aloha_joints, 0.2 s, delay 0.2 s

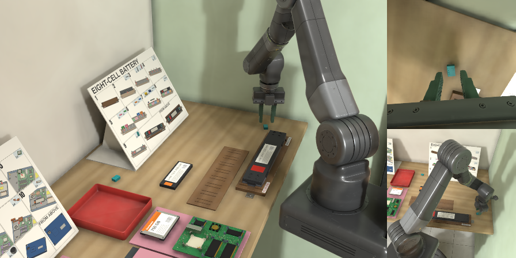R joints 29 48 88 0 43 23, 468 -297 40, 0 0 -100, -79 -62 0, 31. Torso joints 456. Base. Camera -291 1043 842, 56 -67 -49, -77 -64 -1
[0.500, 0.843, 1.540, 0.000, 0.758, 0.405, 0.29, 0.456, 0.000, 0.000, 0.000]

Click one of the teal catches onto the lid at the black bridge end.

[0.499, 0.885, 1.541, 0.000, 0.715, 0.408, 0.29, 0.456, 0.000, 0.000, 0.000]
